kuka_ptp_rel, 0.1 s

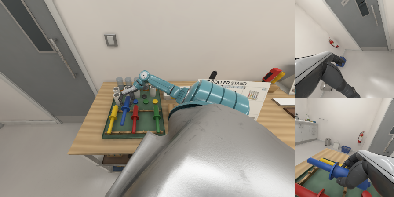R joints 9 48 2 86 96 -72 -32, 422 -354 121, -14 48 -87, 86 49 14, 30, tips 15 25 124, 21 69 125, 4 69 125. L joints 104 56 -50 98 78 -109 35, 458 334 529, 0 0 -100, -100 0 0, 96, tips 15 12 123, 21 -106 124, 4 -106 125. Torso joints 420. Base. Head -58 46. Camera 77 -69 618, 37 -59 -72, -85 -53 0

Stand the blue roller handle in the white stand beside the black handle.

R: PTP_REL {A1 -0.13, A2 0.11, A3 0.17, A4 0.17, A5 0.08, A6 -0.06, A7 0.09}
R: GRIP(14.8)
